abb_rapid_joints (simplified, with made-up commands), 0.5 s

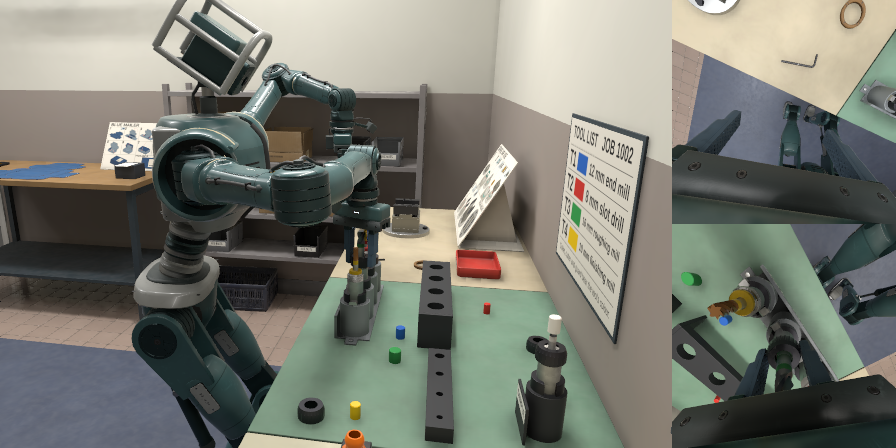R joints 95 52 -91 124 -86 91 -165, 366 -183 133, 0 0 -100, -83 55 0, 41. L joints -27 127 42 126 122 -79 54, 341 240 231, 0 0 -100, 0 -100 0, 110. Torso joints 393. Base. Camera 286 -1251 512, 2 96 -27, 100 -3 0
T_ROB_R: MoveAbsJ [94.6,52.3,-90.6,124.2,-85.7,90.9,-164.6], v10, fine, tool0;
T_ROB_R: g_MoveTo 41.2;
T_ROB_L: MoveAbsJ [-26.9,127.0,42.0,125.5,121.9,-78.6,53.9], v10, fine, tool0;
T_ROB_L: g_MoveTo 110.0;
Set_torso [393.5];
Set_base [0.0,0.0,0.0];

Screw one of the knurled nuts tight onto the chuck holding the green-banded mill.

T_ROB_R: MoveAbsJ [94.0,52.5,-90.6,124.4,-86.4,90.5,-122.6], v10, fine, tool0;
T_ROB_R: g_MoveTo 31.7;
T_ROB_L: MoveAbsJ [-27.3,126.9,41.8,125.8,121.4,-78.1,54.1], v10, fine, tool0;
Set_torso [397.2];
Set_base [-0.2,-0.1,0.0];
